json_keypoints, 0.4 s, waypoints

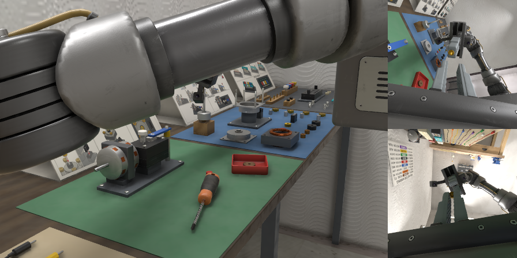R 498 -19 226, -1 100 -8, -94 -3 -35, 7. L 488 54 230, 0 -99 -10, -51 -9 86, 18. Base. Camera 57 739 345, 45 -86 -26, -89 -46 -1
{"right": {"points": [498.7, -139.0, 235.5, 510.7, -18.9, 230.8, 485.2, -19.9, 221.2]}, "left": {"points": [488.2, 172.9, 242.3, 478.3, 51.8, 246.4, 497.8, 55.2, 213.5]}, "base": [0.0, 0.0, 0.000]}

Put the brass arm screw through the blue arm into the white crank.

{"right": {"points": [509.6, -125.5, 246.9, 513.1, -10.8, 210.2, 504.8, -17.7, 193.4]}, "left": {"points": [474.2, 185.0, 262.0, 454.4, 70.5, 226.4, 492.0, 72.6, 219.2]}, "base": [0.0, 0.0, 0.001]}
